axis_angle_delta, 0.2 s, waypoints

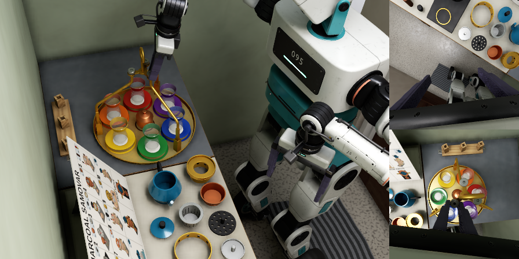R 439 -289 274, 21 -11 -97, -46 -89 0, 22. L 300 240 259, 0 0 -100, 43 -90 0, 128. Base. Camera 957 722 1352, -36 -53 -76, -86 51 5

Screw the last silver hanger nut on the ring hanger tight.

right position: 0.3 0.2 -0.1; rotation: 0.00 0.00 -1.00 29.0; gripper: 0.0
left position: 0.0 0.0 0.0; rotation: -0.57 0.80 -0.19 0.1
base: 0.0 0.0 0.0
